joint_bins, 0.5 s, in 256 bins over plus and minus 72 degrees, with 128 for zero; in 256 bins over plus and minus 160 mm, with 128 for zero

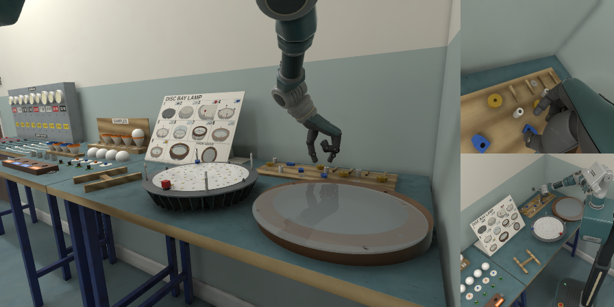R joints 50 67 -81 70 40 -57 110, 505 -571 62, 10 3 -99, 19 -98 -1, 15, tips 15 26 124, 15 67 125, 6 43 74, -10 40 66, -21 39 60. Torso joints 825. Base. Camera -290 -474 249, 96 21 -21, 21 -98 -5

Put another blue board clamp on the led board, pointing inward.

128 127 128 126 128 129 128 40 128 128 128 128 128 128 128 128 128 128 128 128 128 128 128 128 128 128 128
